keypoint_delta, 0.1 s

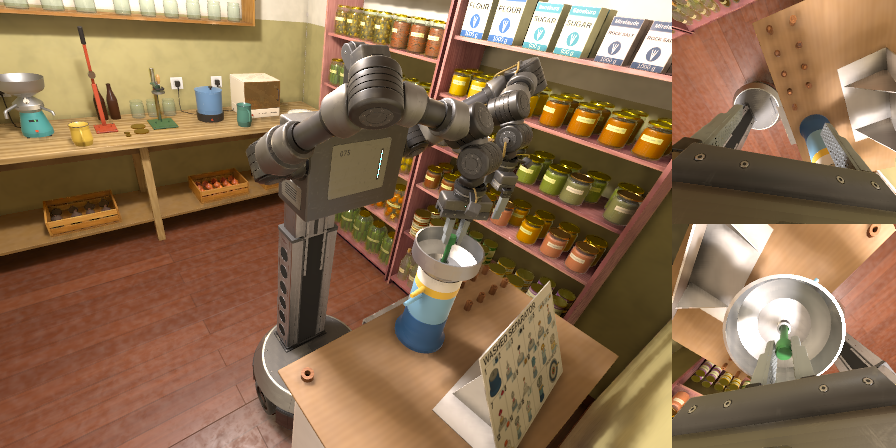R 337 473 695, 0 100 0, -100 0 -2, 21. L 509 479 905, 0 100 0, 7 0 -100, 110. Base. Camera 1685, 6 55 83, 99 -11 0

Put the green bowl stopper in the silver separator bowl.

R501502501490501499510500500 L500500501
